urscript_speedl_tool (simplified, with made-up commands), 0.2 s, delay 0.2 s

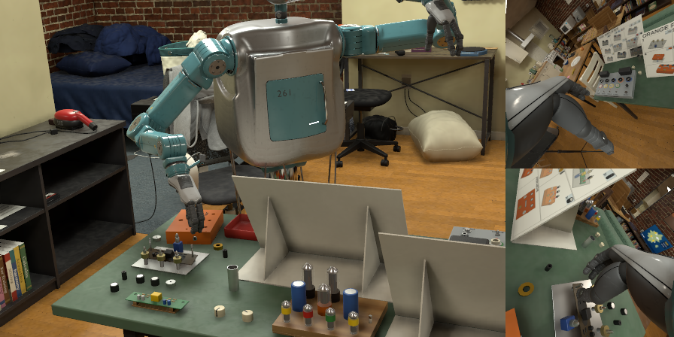R -200 704 1706, -1 100 1, 36 1 -93, 30, tips 15 24 124, 24 69 125, 6 69 126. L 515 314 1960, 0 100 0, -41 0 91, 96, tips 15 12 123, 21 -106 124, 4 -106 125. Base. Camera 807, -2 31 95, 100 6 0

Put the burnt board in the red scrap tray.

right: speedl(in_tool([-0.119, -0.075, 0.001, -0.02, -0.04, -1.36]), a=5)
right: rq_move(175)
right: set_thumb([0.000, 0.000, 0.000])
right: set_index([0.000, 0.000, 0.000])
right: set_middle([0.000, 0.000, 0.000])
left: speedl(in_tool([0.000, 0.000, 0.000, 0.00, 0.00, 0.00]), a=5)
left: rq_move(0)
left: set_thumb([0.000, 0.000, 0.000])
left: set_index([0.000, 0.000, 0.000])
left: set_middle([0.000, 0.000, 0.000])
set_base([0.000, 0.000, 0.00])
